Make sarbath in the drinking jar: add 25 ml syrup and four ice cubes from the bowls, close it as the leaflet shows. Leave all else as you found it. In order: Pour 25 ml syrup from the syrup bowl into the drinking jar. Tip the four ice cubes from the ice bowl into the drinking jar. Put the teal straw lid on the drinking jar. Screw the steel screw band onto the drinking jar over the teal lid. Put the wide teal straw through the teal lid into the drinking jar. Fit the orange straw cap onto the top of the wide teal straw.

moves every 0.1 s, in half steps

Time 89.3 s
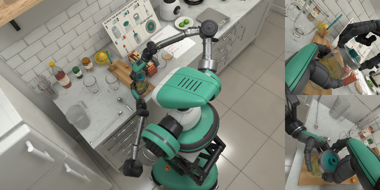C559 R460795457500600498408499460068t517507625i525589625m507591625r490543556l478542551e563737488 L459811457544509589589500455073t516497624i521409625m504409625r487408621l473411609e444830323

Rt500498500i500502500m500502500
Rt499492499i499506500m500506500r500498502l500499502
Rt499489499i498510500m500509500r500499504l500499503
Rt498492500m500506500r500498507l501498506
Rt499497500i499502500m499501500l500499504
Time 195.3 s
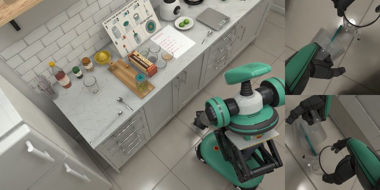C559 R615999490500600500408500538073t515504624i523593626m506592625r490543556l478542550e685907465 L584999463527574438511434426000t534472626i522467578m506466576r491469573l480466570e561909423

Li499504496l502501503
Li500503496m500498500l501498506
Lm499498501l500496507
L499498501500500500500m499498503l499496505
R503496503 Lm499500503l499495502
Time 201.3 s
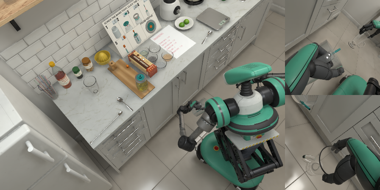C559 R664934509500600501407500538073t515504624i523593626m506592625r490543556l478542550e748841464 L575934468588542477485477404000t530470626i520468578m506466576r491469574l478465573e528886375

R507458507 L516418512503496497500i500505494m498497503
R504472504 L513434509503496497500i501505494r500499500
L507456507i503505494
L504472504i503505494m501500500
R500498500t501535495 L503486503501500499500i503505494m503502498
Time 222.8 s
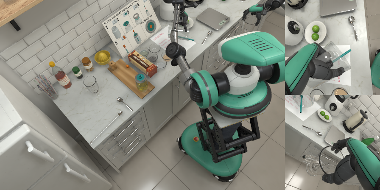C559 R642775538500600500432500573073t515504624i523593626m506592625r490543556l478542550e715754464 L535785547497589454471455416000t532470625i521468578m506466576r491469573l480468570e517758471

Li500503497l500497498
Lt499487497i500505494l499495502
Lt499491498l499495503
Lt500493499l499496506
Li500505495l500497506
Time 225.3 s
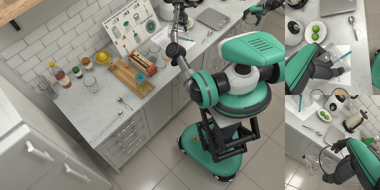C559 R642776538500600500432500573073t515504624i523593626m506592625r490543556l478542550e715754464 L535785547497589454471455416000t532470626i521467578m506466576r491469573l479468570e517758471

Ll500495501
Li500504496l500495502
Li500505495l500496504
Ll500497506
Li499506496
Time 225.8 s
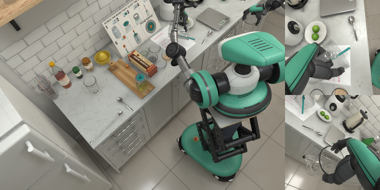C559 R642776538500600500432500573073t515504624i523593626m506592625r490543556l478542550e715754464 L535785547497589454471455416000t532470626i521467578m506466576r491469573l478463574e517758471

Ll501501503
Ll502505498
Li499506496l502504497
Ll502504494
Li500504496l502502492
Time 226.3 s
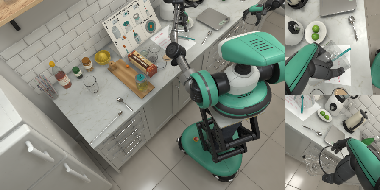C559 R642776538500600500432500573073t515504624i523593626m506592625r490543556l478542550e715754464 L535785547497589454471455416000t531471626i521468578m506466576r491469573l479466575e517758471

Li500504495
Li500503496l501499495
Li500505494l500497499
Lt499489498l499495502
Lt500491498l499496504
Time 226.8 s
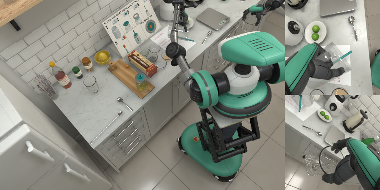C559 R642775538500600500432500573073t515504624i523593626m506592625r490543556l478542550e715754464 L535785547497589454471455416000t531471626i521468578m506466576r491469573l479465570e517758471

Lt501492499l499496506
Ll500498506
Li500505495l501501503
Ll502504499
Ll502504496
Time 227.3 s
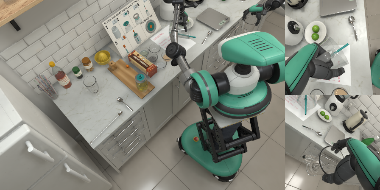C559 R642776538500600500432500573073t515504624i523593626m506592625r490543556l478542550e715754464 L535785547497589454471455416000t532471626i521468578m506466576r491469573l478463578e517758471

L501500499501500501500l502504494
L501502499502500504500l502503492
L504506498502500507500i500504495l502502493
L507508498502500510500i500503496l501500495
L508512497505500512500i500504494l500497498
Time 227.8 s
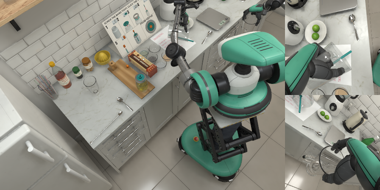C559 R642775538500600500432500573073t515504624i523593626m506592625r490543556l478542550e715754464 L536787547493589454473455415000t532471626i521467578m506466576r491469573l480468569e516759471

L510516495507500517500t499490498i499505494l499495502
L512516495505500518500t500491498i499505495l499495504
L514514494505500518500t501492498l499496506
L515512495505500518500i499506496l500498506
L515512495506500521500t501494499l501501503
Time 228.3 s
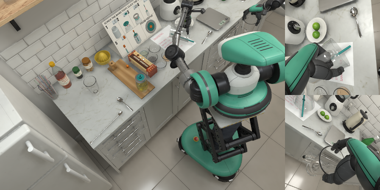C559 R642776538500600500432500573073t515504624i523593626m506592625r490543556l478542550e715754464 L538792546479589459480455413000t531469625i520468578m506466576r491469573l478462576e515762471

L518510495507500519500i500506496l502504499
L518508495505500518500i500505494l502504497
L518508495505500518500t501492499i501504494l502504494
L519506493505500518500i500503496l502503492
L521506492504500520500i500502497l502502492
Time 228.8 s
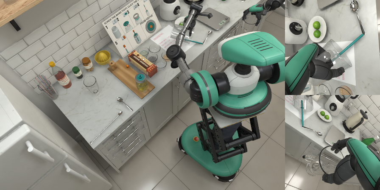C559 R642776538500600500432500573073t515504624i523593626m506592625r490543556l478542550e715754464 L543794545464586463488456411000t532471625i521468578m506466576r491469573l480467573e517764471

L521506492504500520500m500499501l502500494
L519504493505502518500t500492499i500504495l501498497
L515504495505502515500t498487497l499496501
L512502495503500511500i500505495m500499501l498496503
L508502497503500508500l498496504
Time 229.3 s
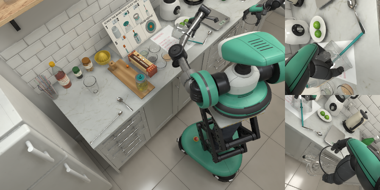C559 R642776538500600500432500573073t515504624i523593626m506592625r490543556l478542550e715754464 L547796544452581466493458409000t530467625i521467578m506465577r491469573l479464572e520764472

Li500506496l499497505
L501498499t500490498m500501499
Lm500502498
Li500504496m500503497l500499501
Ll500499502
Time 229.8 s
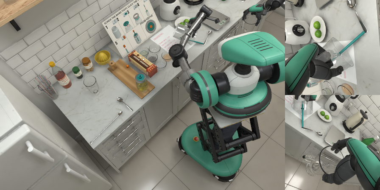C559 R642775538500600500432500573073t515504624i523593626m506592625r490543556l478542550e715754464 L547796544451580467494459409000t530466624i521467578m506466576r491469573l478461577e520764472

Li500503497l499499502
Lm500499501l499499502
Lm500497503l500499502
Lm500495505l500499502
Lm500495505l500499502
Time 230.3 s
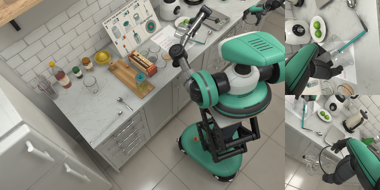C559 R642776538500600500432500573073t515504624i523593626m506592625r490543556l478542550e715754464 L547796544451580467494459409000t530465624i521466578m506465577r491469573l476460581e520764472

Lm500496504l500498502
Lm500498501
Lm500502498l500498502
Lm499505495l500498502
Lm499506496l500498502
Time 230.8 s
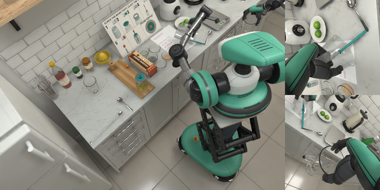C559 R642775538500600500432500573073t515504624i523593626m506592625r490543556l478542550e715754464 L547796544451580467494459409000t530465624i521466578m506464578r491469574l476458583e520764472

Lt500491498m499505496l500498502
Li500506496m500502498l500498502
Li500506497m501499500l500498502
Lm501497502
Li501507497l500498502
